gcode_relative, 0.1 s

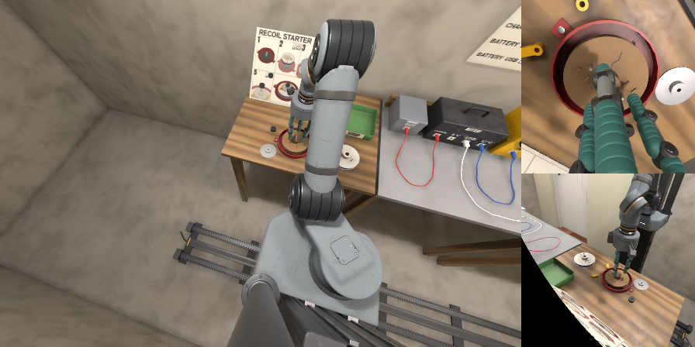R 529 185 881, 0 0 -100, -100 0 0, 46. Base. Camera -2 186 1561, 41 13 -90, 29 -96 0

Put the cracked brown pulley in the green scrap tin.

G4 P0
